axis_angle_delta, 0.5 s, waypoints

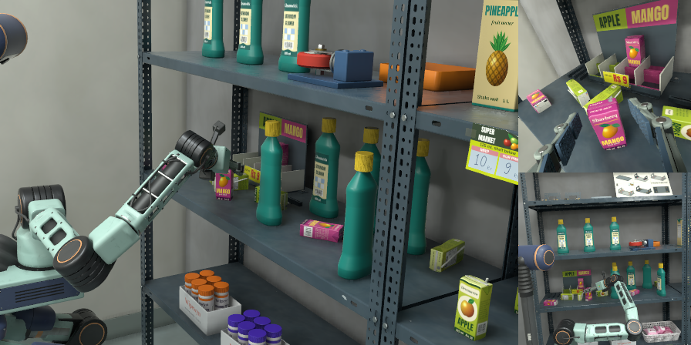R 478 -137 90, 64 66 -39, 72 -69 1, 76. Base. Camera -351 -1632 532, 52 82 -25, 85 -53 3

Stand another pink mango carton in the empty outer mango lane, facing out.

position: -0.1 0.0 0.0; gripper: 4.3
